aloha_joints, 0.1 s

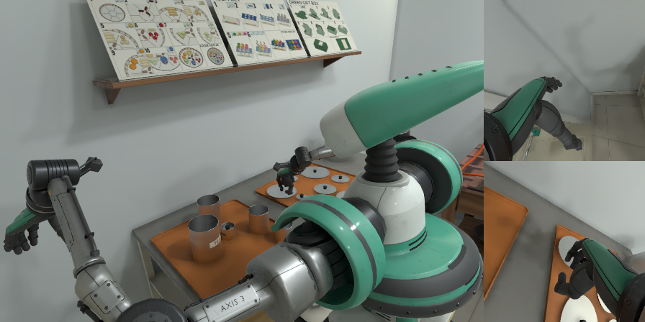R joints 97 62 -98 113 -130 71 -102, 544 -241 76, 2 2 -100, 95 -30 1, 15, tips 18 26 107, 17 68 108, 6 43 74, -10 40 66, -21 40 59. L joints 75 88 -39 90 69 -87 29, 470 575 292, 1 0 -100, -85 -53 -1, 96, tips 15 21 118, 21 -114 119, 4 -115 120, -12 -115 117, -28 -112 97. Torso joints 239. Base. Camera -188 558 664, 73 -58 -37, -64 -76 -7
[1.317, 1.528, -0.673, 1.572, 1.212, -1.521, 0.506, 1.00, 0.015, 0.021, 0.118, 0.021, -0.114, 0.119, 0.004, -0.115, 0.120, -0.012, -0.115, 0.117, -0.028, -0.112, 0.097, 1.699, 1.079, -1.706, 1.979, -2.271, 1.232, -1.775, 0.16, 0.018, 0.026, 0.107, 0.017, 0.068, 0.108, 0.006, 0.043, 0.074, -0.010, 0.040, 0.066, -0.021, 0.040, 0.059, 0.239, 0.000, 0.000, 0.000]

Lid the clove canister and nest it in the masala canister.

[1.317, 1.528, -0.673, 1.572, 1.210, -1.521, 0.506, 1.00, 0.015, 0.021, 0.118, 0.021, -0.114, 0.119, 0.004, -0.115, 0.120, -0.012, -0.115, 0.117, -0.028, -0.113, 0.096, 1.676, 1.186, -1.709, 1.959, -2.275, 1.177, -1.838, 0.16, 0.017, 0.025, 0.106, 0.017, 0.068, 0.108, 0.006, 0.044, 0.074, -0.010, 0.040, 0.065, -0.021, 0.040, 0.059, 0.239, 0.000, 0.000, 0.000]
